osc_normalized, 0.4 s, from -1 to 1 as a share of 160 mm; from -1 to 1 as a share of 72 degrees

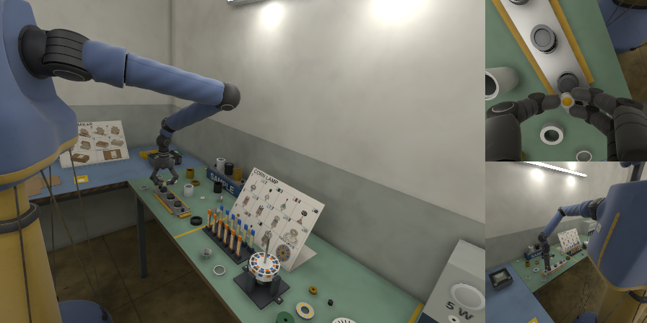R 470 -446 57, 0 -1 -100, -7 100 0, 14, tips 0 -20 158, 15 17 160, -15 16 160. Base. Camera -833 -721 730, 93 -12 -36, -9 -99 10

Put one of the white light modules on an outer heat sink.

[-0.111, -0.005, -0.039, 0.000, 0.000, 0.000, 1.00, 0.000, 0.000, 0.000, 0.000, 0.000, 0.000, 0.000, 0.000, 0.000, 0.000, 0.000, 0.000]
